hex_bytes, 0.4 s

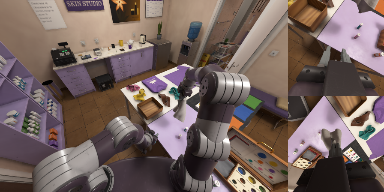R 270 501 486, 5 98 19, -6 -19 98, 2. L 79 729 317, 42 71 56, 81 0 -59, 36. Base. Camera 1755, 0 71 71, 100 0 0

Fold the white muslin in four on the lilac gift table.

7FE8047F08168184FDFFF8008008008008008009E1800800800
